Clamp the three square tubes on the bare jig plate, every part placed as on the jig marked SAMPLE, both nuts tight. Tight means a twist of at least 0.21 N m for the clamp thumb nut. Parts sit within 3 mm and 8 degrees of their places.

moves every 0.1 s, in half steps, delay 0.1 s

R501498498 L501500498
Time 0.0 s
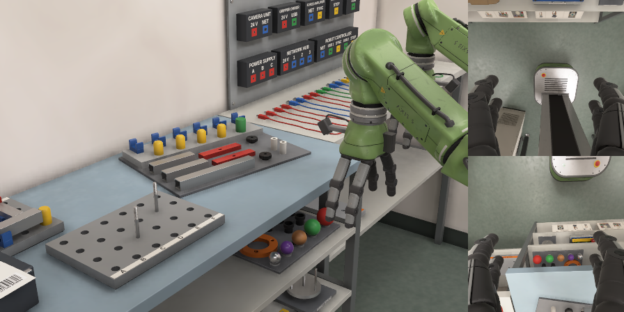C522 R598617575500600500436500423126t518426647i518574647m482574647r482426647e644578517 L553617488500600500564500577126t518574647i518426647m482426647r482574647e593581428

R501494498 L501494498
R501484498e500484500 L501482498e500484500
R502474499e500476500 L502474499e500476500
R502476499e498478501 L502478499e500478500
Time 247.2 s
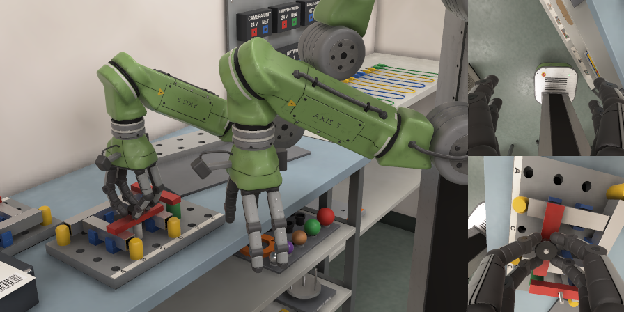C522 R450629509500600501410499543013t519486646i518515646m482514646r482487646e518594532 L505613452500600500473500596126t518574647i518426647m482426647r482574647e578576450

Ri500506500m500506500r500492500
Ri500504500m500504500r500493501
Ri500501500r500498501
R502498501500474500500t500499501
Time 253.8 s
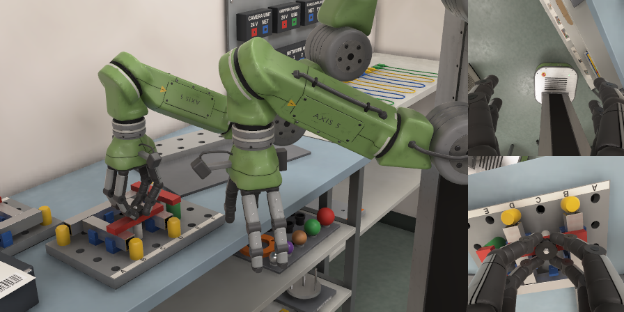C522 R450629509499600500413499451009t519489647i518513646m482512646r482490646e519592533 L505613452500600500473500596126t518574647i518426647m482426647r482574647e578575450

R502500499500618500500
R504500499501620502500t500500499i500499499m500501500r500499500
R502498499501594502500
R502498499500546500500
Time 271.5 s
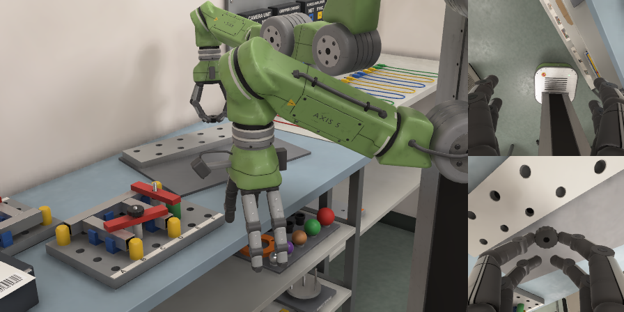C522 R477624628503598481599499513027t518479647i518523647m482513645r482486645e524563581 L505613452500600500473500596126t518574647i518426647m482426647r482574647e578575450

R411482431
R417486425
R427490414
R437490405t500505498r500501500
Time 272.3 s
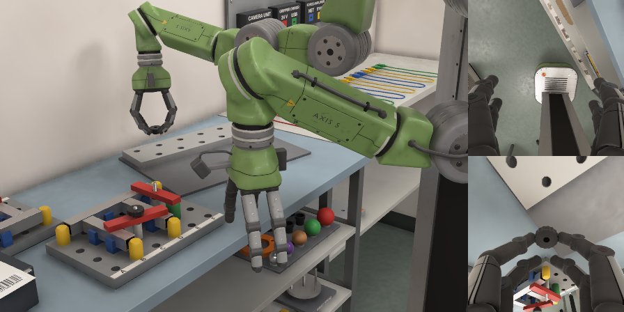C522 R447620591503598481599499512027t518479647i518523647m482513645r482485646e514566565 L505613452500600500473500596126t518574647i518426647m482426647r482574647e578575450

R504498385
R512498385
R519498385
R525498385498500501500t500505498r500501500
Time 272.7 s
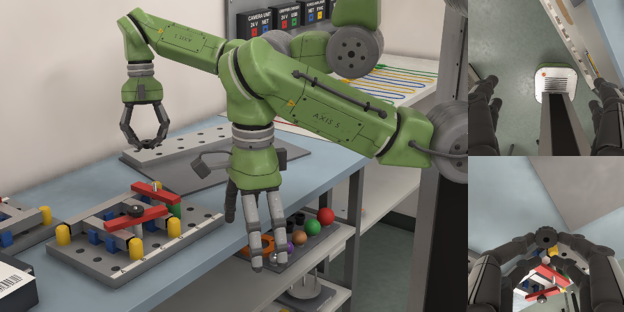C522 R448620566503598482599500512027t518479647i518523647m482513645r482486645e520570555 L505613452500600500473500596126t518574647i518426647m482426647r482574647e578575450

R529498393t500506498i500493498m500499499r500502500
R529500401t500507498i500491498m500497499r500503499
R526502412t500507498i500490497m500496499r500504499
R523504425
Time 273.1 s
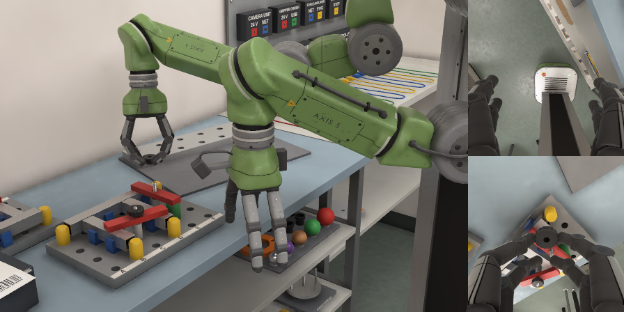C522 R453620543502598482599500512027t518480647i518523647m482512644r482488644e527574547 L505613452500600500473500596126t518574647i518426647m482426647r482574647e578575450

R518510445m500499500r500501500
R511514464t500504499i500494499m500503501r500497501
R507510481m500504501r500496501
Rt500503499i500495499m500505501r500496501
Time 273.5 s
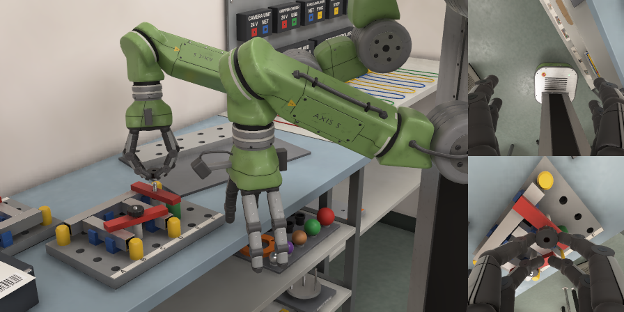C522 R456622532502598481599500512027t518480647i518523647m482511644r482488644e530577545 L505613452500600500473500596126t518574647i518426647m482426647r482574647e578575450

R502500501i500496499m500504501r500496501
hold
Rt500505499i500493498m500499500r500501500
R502502499496502501500
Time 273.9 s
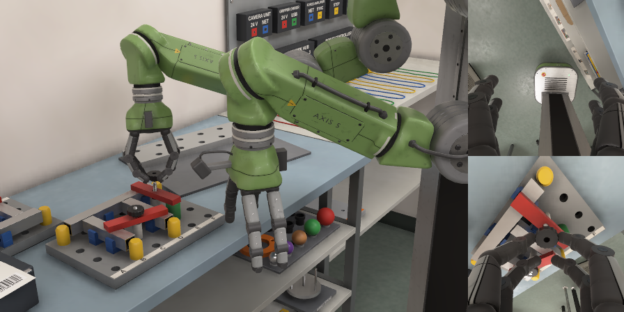C522 R456622532502598481599500512028t518480647i518523647m482515645r482484645e530577545 L505613452500600500473500596126t518574647i518426647m482426647r482574647e578575450

R500504500
R501502502496500501500
R501502502
R502506501500500500500
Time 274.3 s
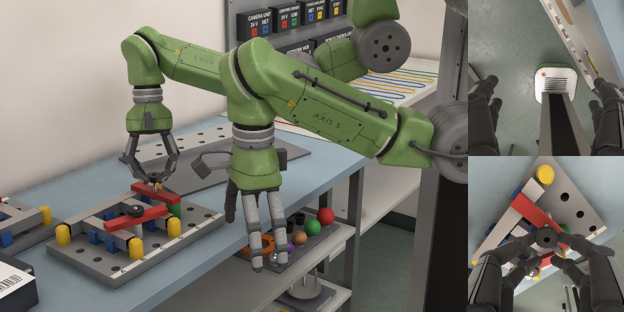C522 R455623532502598478599501512027t518480647i518523647m482514645r482486645e530578546 L505613452500600500473500596126t518574647i518426647m482426647r482574647e578575450

R502508499t500503499i500494499m500501501r500499501
R502506499i500495499m500502501r500498501
R502504499i500496499r500497501
R502502499t500502499m500502500
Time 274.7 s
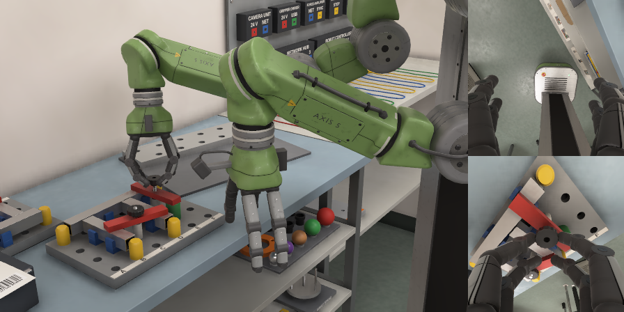C522 R455625532502598478599500512028t518480647i518523647m482515646r482485646e530578546 L505613452500600500473500596126t518574647i518426647m482426647r482574647e578575450

Ri500497499
hold
Rt500503499i500495499m500499500
Rt500505499i500493498m500497499r500503499
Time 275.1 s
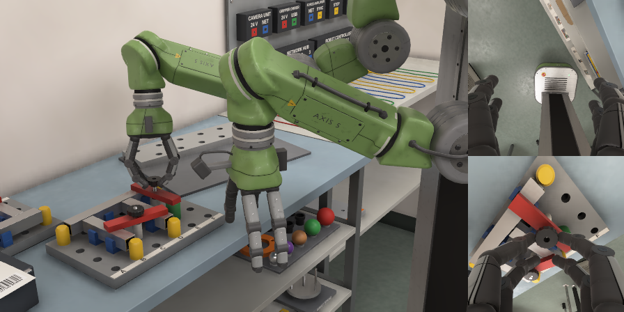C522 R455625532502598478599500512028t518479647i518524647m482516646r482484646e530578546 L505613452500600500473500596126t518574647i518426647m482426647r482574647e578575450

hold
R502504501
R502514501
R502514499
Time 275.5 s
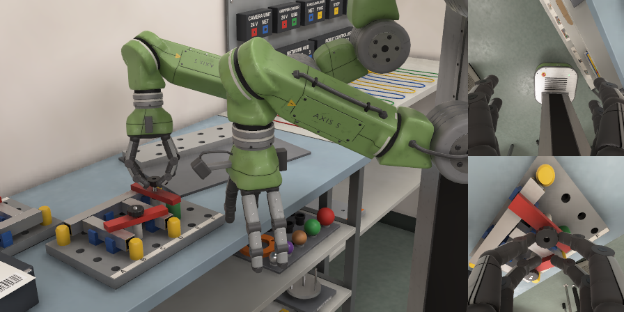C522 R455626533502598478599500512027t518480647i518523647m482514645r482486645e530579546 L505613452500600500473500596126t518574647i518426647m482426647r482574647e578575450

Rr500499500
Rt500503499i500495499m500501501
Rt500502499i500496499m500502501r500498501
Rr500498501
Rt500501500i500498500r500499500
Rt500500501i500499500m500499499r500501499
Rt500499500i500501500m500500499r500500499
Rt500498500i500502500m500501500r500499500
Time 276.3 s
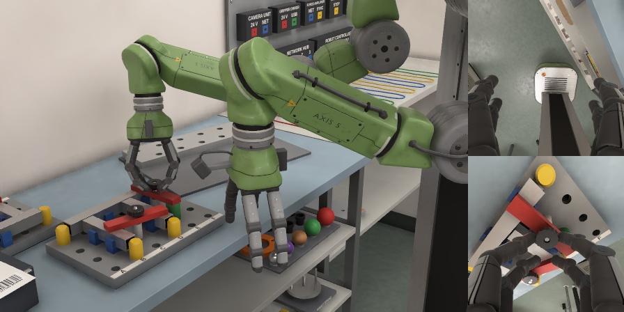C522 R455627532502598478599500512029t518479647i518524647m482515645r482485645e530579546 L505613452500600500473500596126t518574647i518426647m482426647r482574647e578575450

Rt500498499i500502500m500503500r500497500
Rt500497500i500503500m500504500r500496500
Rt500495500i500505500m500509501r500491501
Ri500503500m500509501r500491501
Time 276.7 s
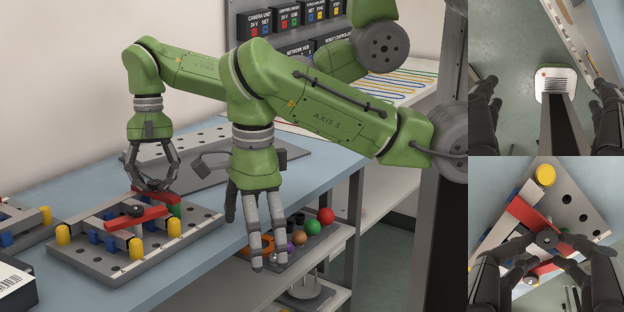C522 R455628532502598478599500512036t518476647i518527647m482519645r482481645e530579546 L505613452500600500473500596126t518574647i518426647m482426647r482574647e578575450

Ri500500499m500508501
Ri500498500r500496501
R503500503506500500500
R503500510519500503500i500499500
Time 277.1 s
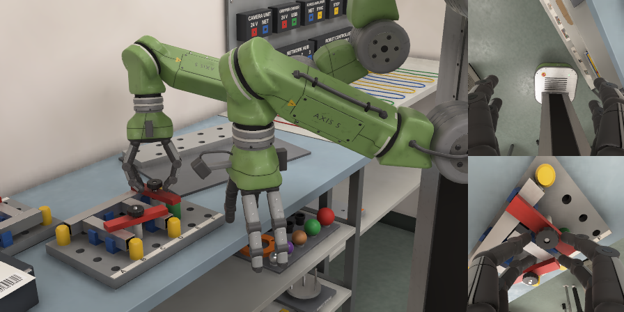C522 R455628533502598480599500512039t518473647i518528647m482526646r482474647e530579545 L505613452500600500473500596126t518574647i518426647m482426647r482574647e578575450

R502500514528500503500
R502500516530500502500
R503502512521478502500
R502502506511446503500
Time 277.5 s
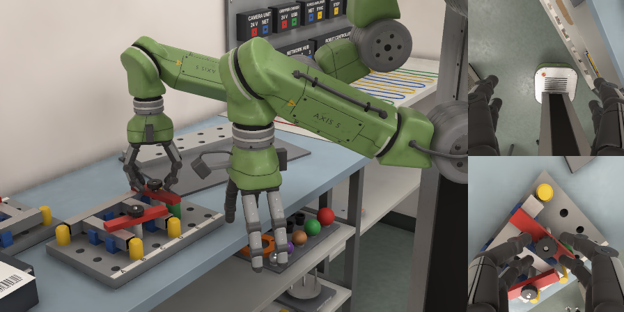C522 R456628536501600499598500517038t518473647i518527647m482526646r482473647e531578544 L505613452500600500473500596126t518574647i518426647m482426647r482574647e578575450

R501498502502424501500
R502498499500416500500
R502498499500416500500
R502500499500418500500
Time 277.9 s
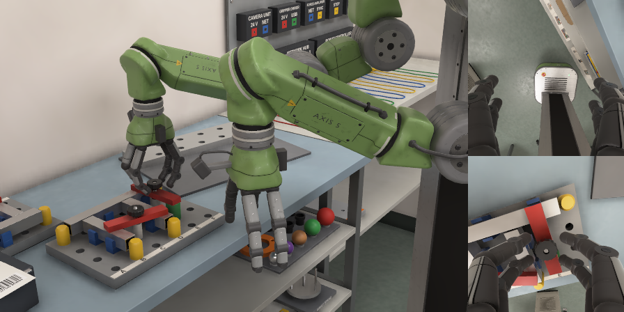C522 R455628537500600500572499570038t518473647i518527647m482526646r482473647e531576543 L505613452500600500473500596126t518574647i518426647m482426647r482574647e578575450

R502498499498418501500
R502498499498418501500
R502498501500438500500
R502500501500472500500
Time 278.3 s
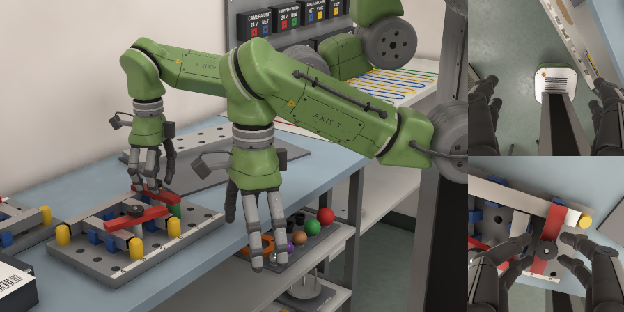C522 R455628537500600500524500597038t518473647i518527647m482526646r482473647e532573543 L505613452500600500473500596126t518574647i518426647m482426647r482574647e578575450

hold
hold
R502498499t500502500r500501500
Rt500507500i500494500m500495501r500506500
Rt500512500i500488500m500489501r500512500
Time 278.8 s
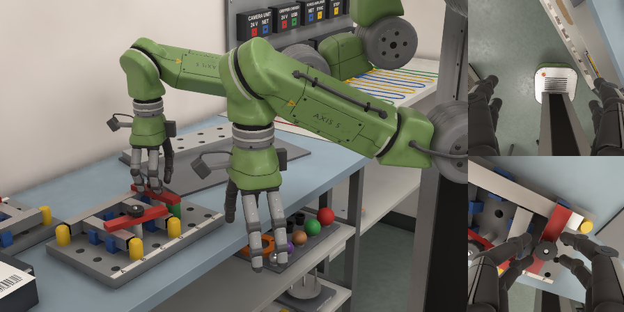C522 R455628537500600500522500598035t518475647i518526646m482526646r482475647e532573543 L505613452500600500473500596126t518574647i518426647m482426647r482574647e578575450

Rt500512500i500488500m500488500r500512500
Rt500506500i500493500m500494500r500506500
Rt500504500i500495500m500494500r500505500
Rt500505498i500495498m500493498r500506498
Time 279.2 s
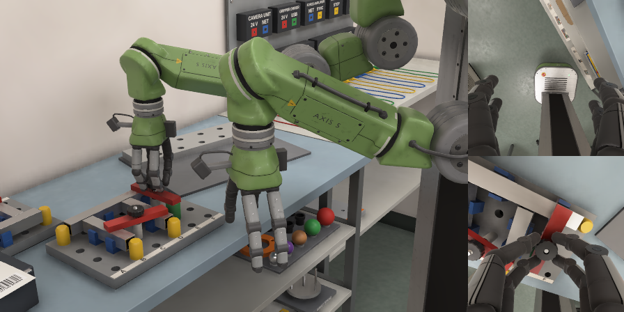C522 R455628537500600500522500598013t518486647i518515647m482516647r482485647e532573543 L505613452500600500473500596126t518574647i518426647m482426647r482574647e578575450

R502498499500530500500t500511495i500487494m500485494r500514494
R502498499500576500500t500508496i500490496m500489495r500511495
R502498499501606502500t500506498i500493498m500492497r500507497
R502496499501616502500t500506498i500492497m500492496r500508497
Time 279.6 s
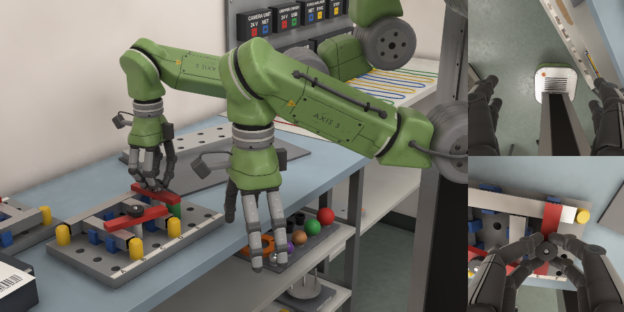C522 R455629537500600500564500577005t519490645i518511645m482511645r482490645e532576543 L505613452500600500473500596126t518574647i518426647m482426647r482574647e578575450

R502496499500616500500t500507497i500489496m500489495r500510496
R502498499499616498500i500490496m500490496
R502498499500618500500t499505498i500493497m500492497r500507497
R502496499502618499500t499503499i500495498m500495498r500505498
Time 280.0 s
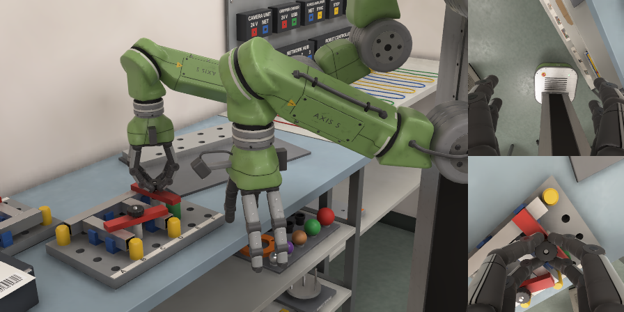C522 R455629537500600500600500501004t519491645i518511645m482511645r482490645e531580543 L505613452500600500473500596126t518574647i518426647m482426647r482574647e578575450

R502496499502616499500i500496499m500495499r500504499
R502498499500616500500t500502499i500498499m500496499r500503499
R502498499500616500500i500498499m500497499r500502499
R502498499500616500500t500501500i500499500m500498499r500501500
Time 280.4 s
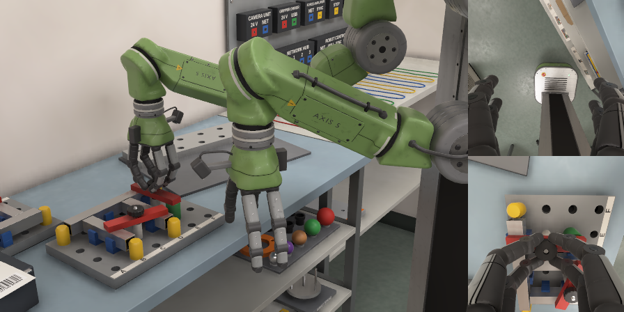C522 R455629537500600500566500425006t519489646i518511646m482511646r482489646e530584543 L505613452500600500473500596126t518574647i518426647m482426647r482574647e578575450

R502498499500618500500i500501500m500499500r500501500
R502498499500616500500t499500500r500501500
R502498499500616500500m500500499r500501500
R502498499500616500500r500499500
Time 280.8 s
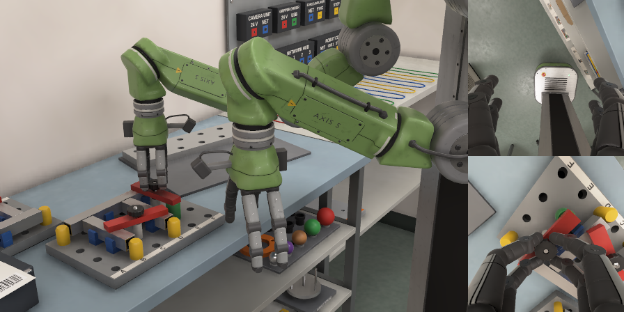C522 R455628537500600500485500401008t519488646i518512646m482512646r482489646e529588543 L505613452500600500473500596126t518574647i518426647m482426647r482574647e578575450

R502500499500616500500m500500499e494510500
R502500499500616500500m500499500r500500499e496504501
R502498499500618500500t500504498i500497499m500496499r500505498e498500501
R502498499500616500500t500506498i500493498m500492498r500508497e498500501
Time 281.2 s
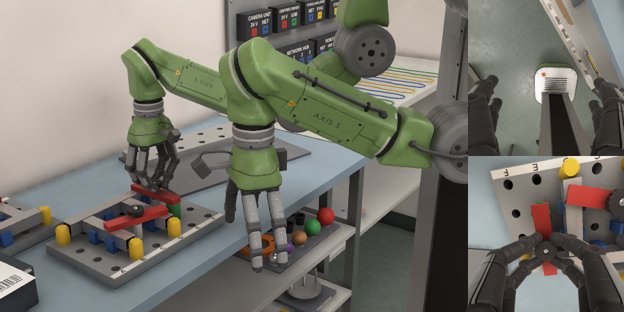C522 R455629537500600500415500447008t519488646i518512646m482512646r482489646e529589543 L505613452500600500473500596126t518574647i518426647m482426647r482574647e578575450

R502498499500616500500t500507497i500492497m500491497r500509497e498502501
R502498499500616500500e500500500
R502498499500618500500t500505498i500495498m500494497r500506497
R502498499501616502500t500503499i500497499m500496498r500504498
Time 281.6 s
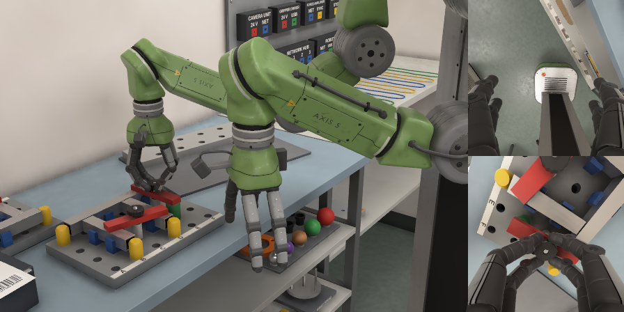C522 R455629537500600500405500531005t519490646i518511645m482510646r482490645e528590543 L505613452500600500473500596126t518574647i518426647m482426647r482574647e578575450

R502498499501586502500t499502500i500499500m500498499r500502499
R502498499500540500500m500499500
Ri500499500r500502500
Rt500501499i500499500m500499500r500501500
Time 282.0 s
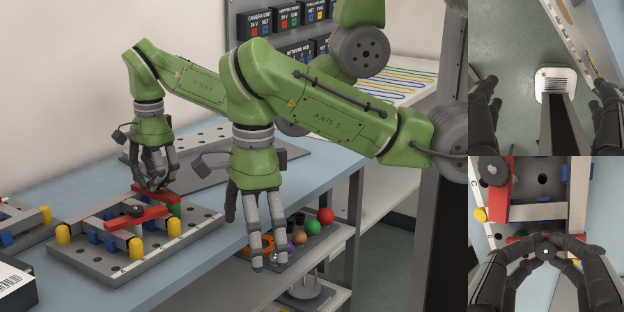C522 R455629537500600500424500565007t519489647i518512646m482512646r482489646e528592543 L505613452500600500473500596126t518574647i518426647m482426647r482574647e578575450

R502498499500500500500i500501500
Rt500501500i500500499m500499500r500501500
Rt500500501i500499500m500500499r500500499
Rt500499500i500501500m500501500r500499500
Rt500498500i500502500m500502500r500498500
Rt500497500i500503500m500503500r500497500
Rt500496500i500504500m500504500r500496500
Rt499494499i500507500m500507500r500493500
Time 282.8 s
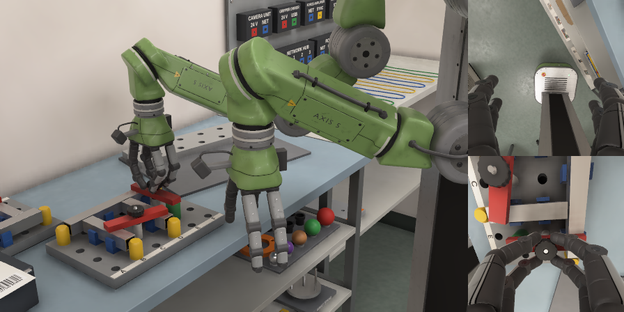C522 R455629537500600500424500565014t519485647i518515646m482515646r482486646e528592543 L505613452500600500473500596126t518574647i518426647m482426647r482574647e578575450

Rt499495500i500505501r500492501
Ri500502501m500503501r500495501
Rr500499501
R502500499500470500500r500501500
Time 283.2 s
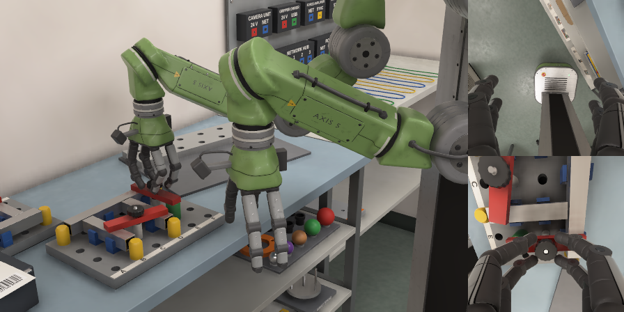C522 R455628537500600500424500565023t518481647i518519647m482520647r482480647e528592543 L505613452500600500473500596126t518574647i518426647m482426647r482574647e578575450

R502500499500426500500
R502498499500398500500
R502498501500390500500
R504498501498386501500
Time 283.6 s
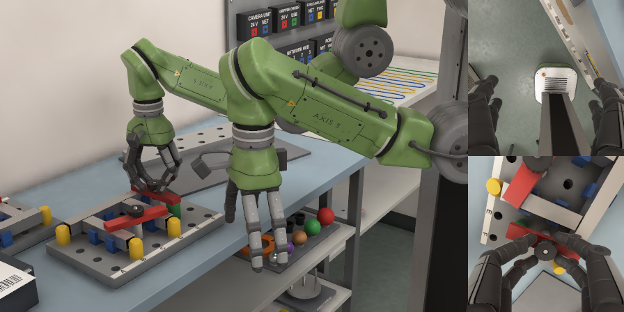C522 R455629537500600500400500504022t518480647i518519647m482519647r482481647e528589543 L505613452500600500473500596126t518574647i518426647m482426647r482574647e578575450

R502498499498388501500
R502498499500388500500
R502500499500388500500
R502498499500388500500
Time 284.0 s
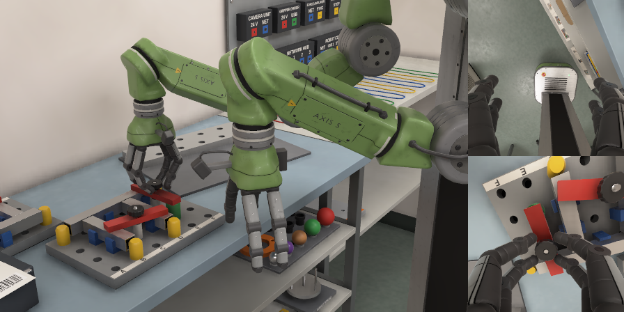C522 R455629537500600500430500429022t518480647i518519647m482519647r482481647e529586543 L505613452500600500473500596126t518574647i518426647m482426647r482574647e578575450

R502500499500388500500
R502498499499388502500
R502498501498388501500
R502498501500388500500
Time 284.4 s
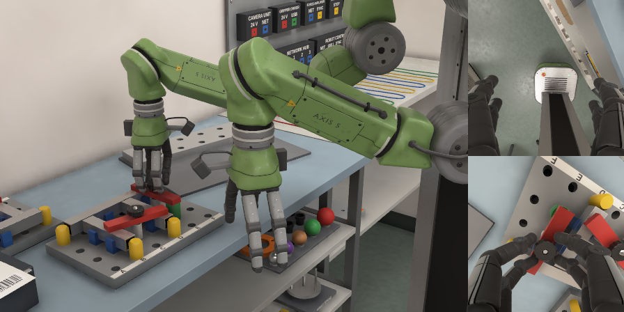C522 R455628537500600499506499400022t518480647i518519647m482519647r482481647e530583543 L505613452500600500473500596126t518574647i518426647m482426647r482574647e578575450

R502500499500388500500
R502498499501386502500
R502498499501388502500
R502498499500388500500
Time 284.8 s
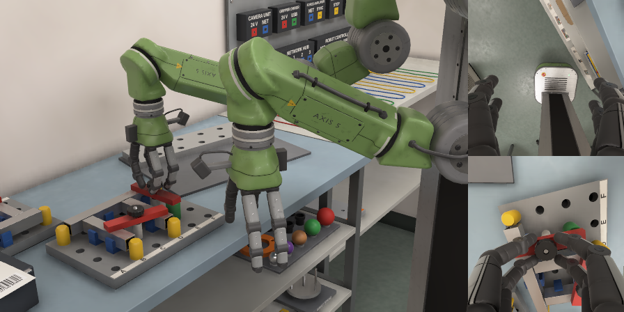C522 R455629537500600500579500438022t518480647i518519647m482519647r482481647e531580543 L505613452500600500473500596126t518574647i518426647m482426647r482574647e578575450

R502498499500388500500
R502500501500388500500
R502500499500388500500
R502498499500388500500
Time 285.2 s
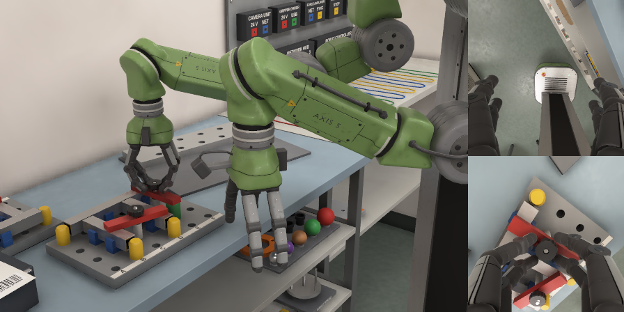C522 R455629537501600500599499517022t518480647i518519647m482519647r482481647e531576543 L505613452500600500473500596126t518574647i518426647m482426647r482574647e578575450

R502498499498388501500
R502498501498388501500
R502498501501388502500
R502498499501386502500e502498499
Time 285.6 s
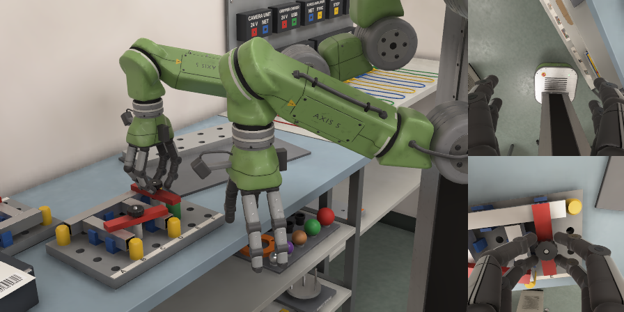C522 R455629537500600500554500584022t518480647i518519647m482519647r482481647e532573543 L505613452500600500473500596126t518574647i518426647m482426647r482574647e578575450

R502498499500388500500
R502500499500388500500e498502501
R502498499498388501500
R502498501500416500500
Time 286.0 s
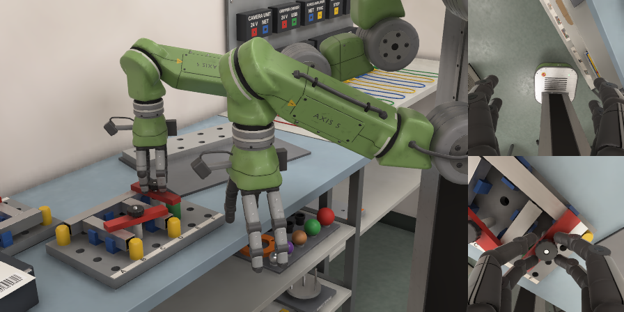C522 R455629536500600500473500596022t518480647i518519647m482519647r482481647e532572543 L505613452500600500473500596126t518574647i518426647m482426647r482574647e578576450

R502498501500462500500
hold
hold
R502498499500500500500t500504500i500496500m500496500r500503500
Rt500505500i500495500m500494500r500505500
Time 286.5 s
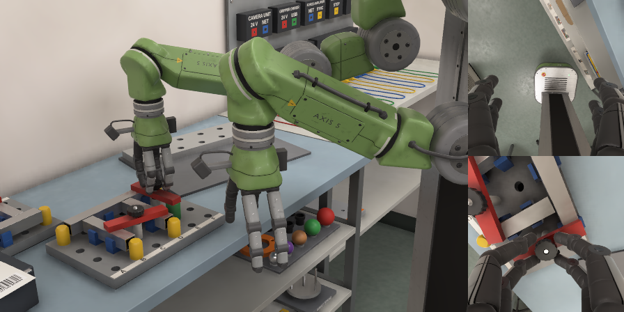C522 R455629537500600500457500590021t518481647i518518647m482519647r482481647e532572543 L505613452500600500473500596126t518574647i518426647m482426647r482574647e578576450

Rt500506500i500495500r500505500
Rt500501500i500498500m500498500r500501500
Rt500509497i500487495m500487495r500512496
Rt500512495i500482492m500482492r500517493
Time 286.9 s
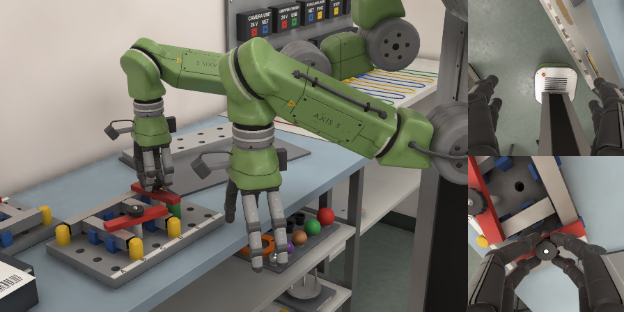C522 R455628537500600500457500590010t518486646i518513646m482514647r482486646e532572543 L505613452500600500473500596126t518574647i518426647m482426647r482574647e578576450

R502500499500510500500t500506497i500491496m500490495r500509496
R502498499500550500500t500504498i500492497m500492497r500507497
R502498499500592500500i500493497m500493497r500506497
R502498499500610500500t500505498i500492497m500491497r500507497
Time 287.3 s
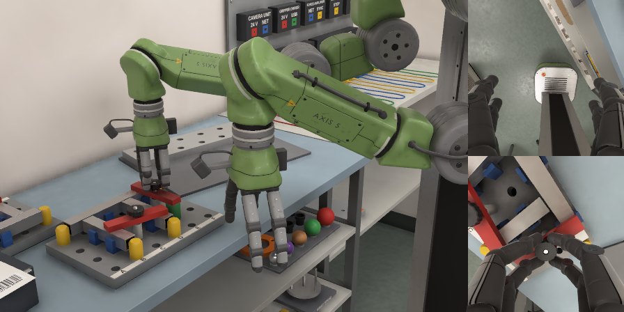C522 R455629537500600500491500600005t519489645i518510645m482511645r482489645e532573543 L505613452500600500473500596126t518574647i518426647m482426647r482574647e578576450

R502498499500612500500t500506497i500490495m500489495r500510496
R502498499500612500500t500508496i500488494m500487494r500512495
R502498499502612499500i500487494m500486494
R502498499502612499500t500508497r500513494
